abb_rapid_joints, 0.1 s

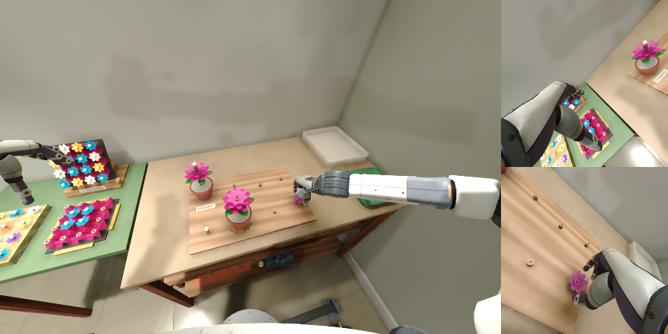R joints 83 56 -112 112 -141 44 -115, 529 -212 63, 0 0 -100, 96 29 0, 34, tips 15 13 124, 15 80 125, 6 43 75, -10 40 66, -22 39 60. L joints 55 112 -45 120 97 -58 15, 403 477 334, 0 0 -100, -100 0 0, 96, tips 15 12 123, 21 -106 124, 4 -106 125, -13 -107 122, -28 -104 102. Torso joints 725. Base. Head -1 45. Camera 131 -1 639, 71 -1 -71, -2 -100 0
T_ROB_R: MoveAbsJ [83.1,56.3,-112.0,112.2,-141.4,43.6,-115.0], vmax, fine, tool0;
T_ROB_R: g_MoveTo 33.6;
T_ROB_R: Set_thumb [15.1,13.1,124.3];
T_ROB_R: Set_index [15.2,80.2,125.2];
T_ROB_R: Set_middle [6.2,43.4,74.6];
T_ROB_R: Set_ring [-9.7,40.0,66.2];
T_ROB_R: Set_little [-21.6,39.2,59.9];
T_ROB_L: MoveAbsJ [55.2,112.1,-45.4,119.6,97.4,-57.9,15.4], vmax, fine, tool0;
T_ROB_L: g_MoveTo 96.0;
T_ROB_L: Set_thumb [15.0,12.0,123.1];
T_ROB_L: Set_index [21.1,-105.7,124.2];
T_ROB_L: Set_middle [4.0,-106.2,125.3];
T_ROB_L: Set_ring [-12.6,-106.9,121.5];
T_ROB_L: Set_little [-28.2,-104.4,102.2];
Set_torso [724.7];
Set_base [0.0,0.0,0.0];
Set_head [-1.0,45.1];

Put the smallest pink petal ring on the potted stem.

T_ROB_R: MoveAbsJ [81.2,55.6,-111.9,111.1,-143.6,42.9,-113.8], vmax, fine, tool0;
T_ROB_R: g_MoveTo 33.2;
T_ROB_R: Set_thumb [14.6,12.8,124.3];
T_ROB_R: Set_index [15.2,80.3,125.2];
T_ROB_R: Set_middle [6.2,43.4,74.7];
T_ROB_R: Set_ring [-10.5,40.0,65.7];
T_ROB_R: Set_little [-21.4,39.2,60.0];
T_ROB_L: MoveAbsJ [55.2,112.1,-45.5,119.6,97.4,-57.9,15.3], vmax, fine, tool0;
Set_base [0.1,0.1,0.0];
Set_head [-0.9,45.0];
